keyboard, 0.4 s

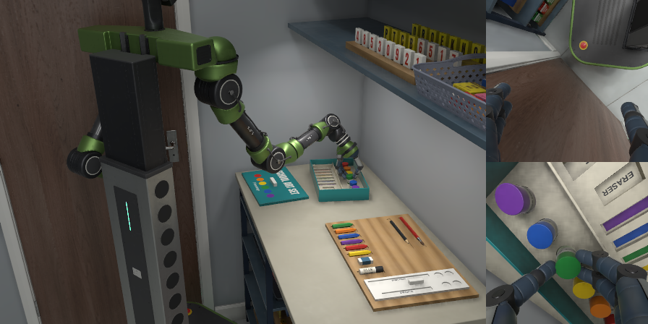R 407 951 1952, 12 99 1, -86 10 50, 21, tips 0 -20 145, 12 19 147, -12 18 147. L -411 1089 1937, 13 98 16, -62 21 -75, 126, tips 0 75 145, 12 -74 147, -12 -74 147. Base. Camera 1857, -2 41 91, 100 4 0

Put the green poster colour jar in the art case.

R> d4 f7 w1 j4 x14
